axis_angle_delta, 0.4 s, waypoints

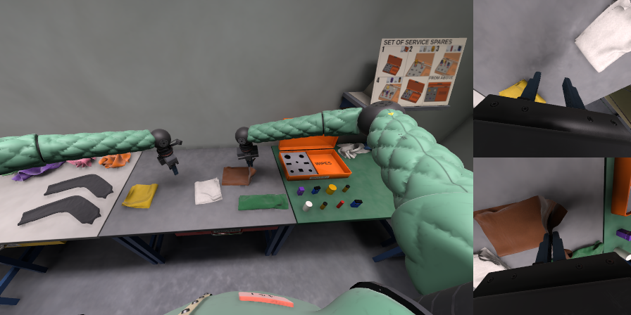R 762 -140 913, -2 -21 -98, -8 -97 21, 5. L 731 282 942, 0 0 -100, -78 -63 0, 44. Base. Head -5 44. Camera 148 -5 1581, 71 -6 -70, -9 -100 0

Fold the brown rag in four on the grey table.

right position: 0.2 1.8 0.4; rotation: -0.99 0.13 -0.06 2.2; gripper: 0.0
left position: 0.0 0.0 0.0
base: 0.0 0.0 0.0
head: -0.1 0.1
